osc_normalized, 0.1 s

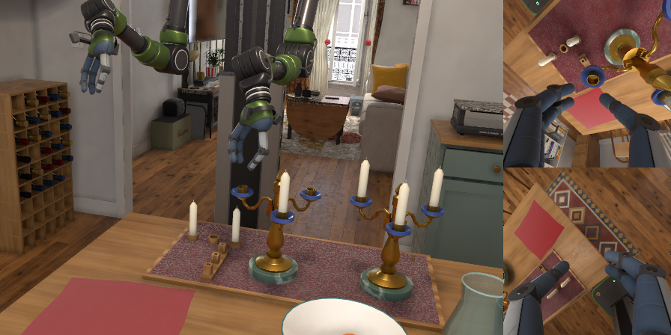R 539 -319 417, 34 -7 -94, -64 -75 -17, 51, tips 0 -35 145, 12 33 146, -12 33 146. L 630 118 283, 11 -20 -97, 63 77 -9, 36, tips 0 27 145, 12 -26 147, -12 -26 146. Base. Camera 1792 324 632, -94 -15 -30, -18 98 6

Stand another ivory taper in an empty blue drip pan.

[0.000, 0.000, 0.000, 0.000, 0.000, 0.000, 0.19, 0.000, 0.000, 0.000, 0.000, 0.000, 0.000, 0.000, 0.000, 0.000, -0.097, -0.026, -0.100, 0.019, -0.037, 0.060, 0.42, 0.000, 0.000, 0.000, 0.000, 0.000, 0.000, 0.000, 0.000, 0.000, 0.000, 0.000, 0.000]
